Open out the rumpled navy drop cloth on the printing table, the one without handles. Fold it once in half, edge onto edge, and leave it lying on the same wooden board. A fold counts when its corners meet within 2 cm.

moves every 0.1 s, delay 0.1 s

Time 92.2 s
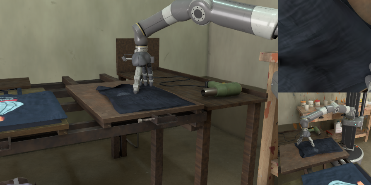C513 R504569598500600501528499596152t500407676i530591678m500593678r470591678e563479522

hold
Rt500505502
hold
Rt500505501m500499501
R501507502
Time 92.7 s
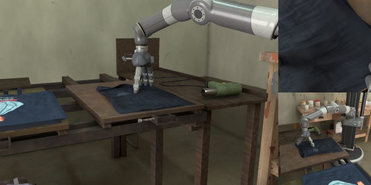C513 R504569598499600500528500596152t500408677i530590678m500592677r470591678e564480522

R502505504504500498500t500505501m500498501r500499500
R503502509
R504499514
R505498518503500500500
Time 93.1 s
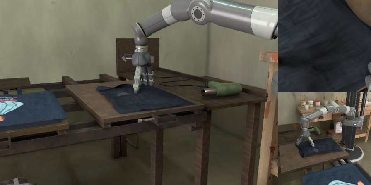C513 R504568600500600502528498596152t500407675i530591678m500590678r470591678e564480522

R506496519504500501500t500504502m500501500
R505490517504500502500t500503502
R503482512503500502500t500499500
R502479506t500497499
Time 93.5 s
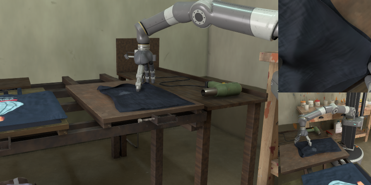C513 R507565608498600506529495596152t500411677i530591678m500591678r470590678e566480525

R501483502t500496499
R500490501501500500500t500497499
hold
hold
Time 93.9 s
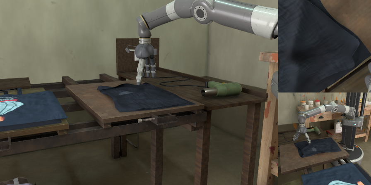C513 R507559609498600507528494596152t500407676i530591678m500591678r470590678e567478525

hold
hold
hold
hold
R499500495498499500500
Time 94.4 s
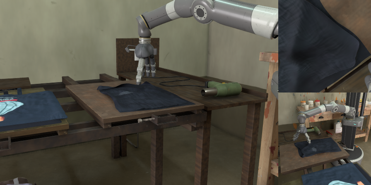C513 R507559609498600508528493596152t500407676i530591678m500591678r470590678e567478525

R497499489496499500500
R495501484495500499500
R493504479494500499500
R494509481495500499500
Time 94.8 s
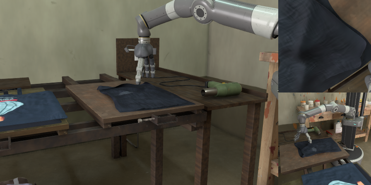C513 R506559603499600501528499596152t500407676i530591678m500591678r470591678e566479524

R496511488
R500510498
R503507507501500501500
R504505513501500502500
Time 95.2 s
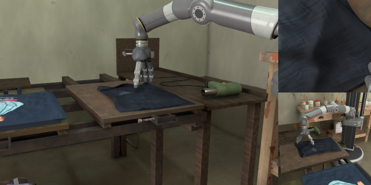C513 R504563599499600498528502596152t500407676i530591678m500591678r470591678e565479524

R504504513500500502500
R505505513500500502500
R504504511501500502500
R503503510501500502500
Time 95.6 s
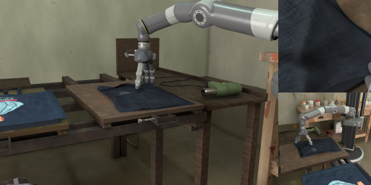C513 R506565605496600499528502596152t500407676i530591678m500591678r470591678e568483528

R502504509501500503500
R502504509
R502502507501500502500
R502502504
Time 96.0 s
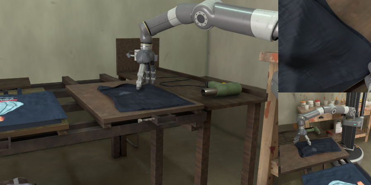C513 R507567609493600500528502596152t500407676i530591678m500591678r470591678e569484530

R501500501
hold
hold
R500501500
R500503500
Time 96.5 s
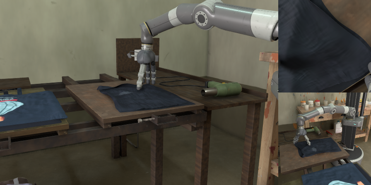C513 R508567610492600501528501596152t500407676i530591678m500591678r470591678e569484530

R500505500
R500505500
R500504500
R500504500499500500500
